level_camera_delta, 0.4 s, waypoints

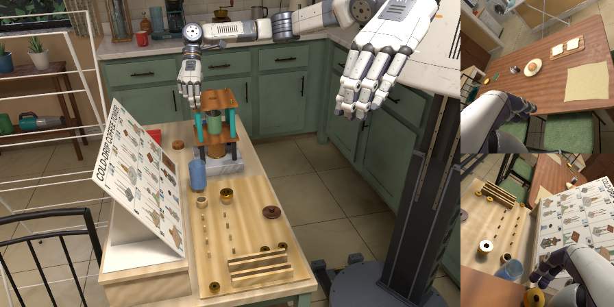R -136 474 1120, 0 100 0, -8 0 -100, 40, tips 15 19 124, 24 74 125, 7 74 125, -10 40 66, -21 39 60. L 192 210 486, 0 100 0, 76 0 64, 96, tips 15 12 123, 21 -106 124, 4 -106 125, -13 -107 122, -28 -104 102. Base. Camera 773, -3 52 85, 100 5 0

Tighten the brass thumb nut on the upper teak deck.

R488498516500500500500t500500500i500500500m500500500l500500500 L500500500 B500500500
